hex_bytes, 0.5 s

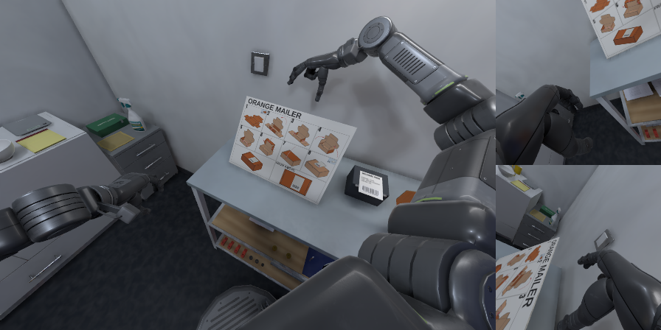R 205 230 607, -19 97 17, -73 -26 64, 96, tips 15 -13 122, 24 105 124, 6 106 125, -10 40 67, -22 39 59. L -274 424 268, 3 98 18, -14 18 -97, 52, tips 15 -13 124, 24 -80 125, 6 -80 125, -10 -40 66, -21 -39 60. Base. Head -27 44. Camera 1403, 1 72 70, 100 -2 0

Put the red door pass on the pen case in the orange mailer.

7DE7C77F67F78038010008008008008008008008008008008008008008008008008397FE7EE8027F780273F80080080080080080080080080080080080080080080080F810808800800
